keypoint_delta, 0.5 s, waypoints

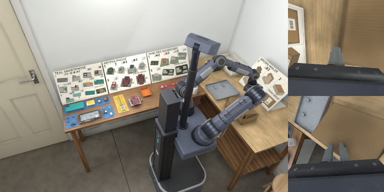R 770 1290 1207, -4 82 57, 75 40 -53, 16. L 881 1303 1310, 12 99 -11, -94 8 -33, 0. Base. Camera 1423, -1 70 71, 100 1 0

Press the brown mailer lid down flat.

R493540498498498503505501498 L418479591539497540537489541 B500500500
